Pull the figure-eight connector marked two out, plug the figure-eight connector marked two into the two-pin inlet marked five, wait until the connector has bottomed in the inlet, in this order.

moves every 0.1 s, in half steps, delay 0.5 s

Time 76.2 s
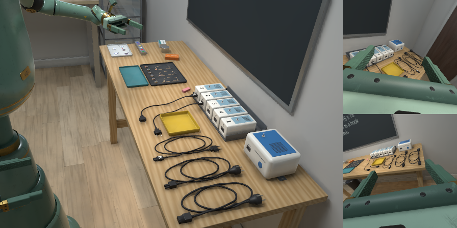C534 R426650395585511551551506414110e319612392 L468625596583506444444494417110e362599594

hold
B501500500
B505501500
B509503500
B513505500
B518506500
B522507500
B525508500
B529509500
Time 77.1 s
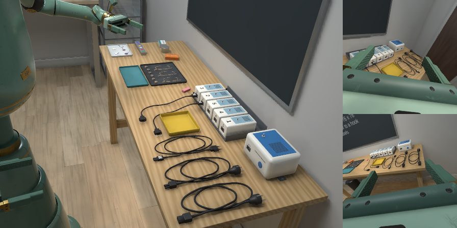C534 R427650395585511551551506414110e320612392 L469625596583506444444494417110e363599594

B532510501
B534511501
B536512500
B538512500
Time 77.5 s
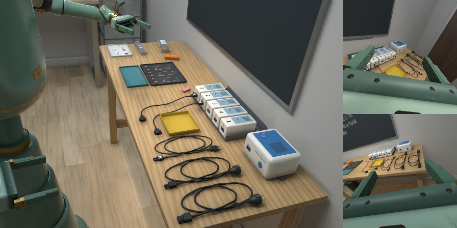C534 R436650397585511551551506414110e328612395 L478625599583506444444494417110e371599596

B539513500
B539513500
B539512500
B538512501
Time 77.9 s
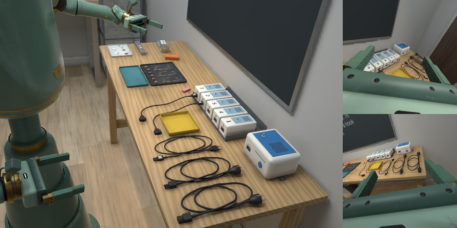C534 R451650401585511551551506414110e342612398 L492625603583506444445494417110e384599600

B537512501
B535511500
B533511500
B530510500
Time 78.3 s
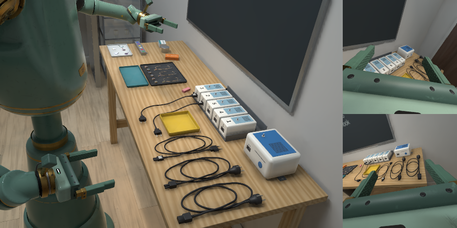C534 R468650406585511551551506414110e359612403 L510625608583506444445494417110e402599605

B526508500
B523507500
B519506500
B515505500
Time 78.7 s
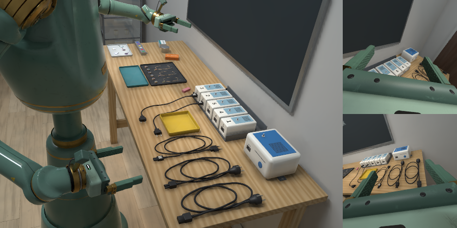C534 R485650411585511552551506414110e376612408 L526625613583507444445494417110e418599609

B511504500
B506502500
hold
hold
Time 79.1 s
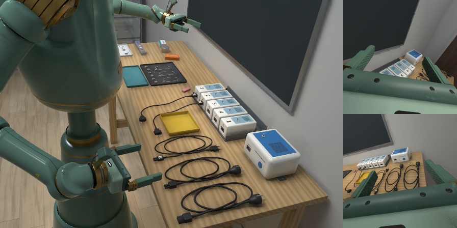C534 R496650414585511552551506414110e388612411 L537625616583507444445494417110e430599613

hold
hold
hold
L501518489502494505496
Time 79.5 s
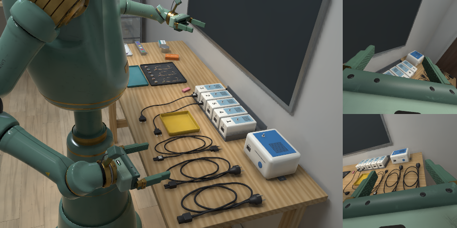C534 R500650415585511552551506414110e393612412 L541625617583507444445494417110e435599614

L500536478503486513488
L499552466503480517500
L500564460505476521492
L500570455506472523500
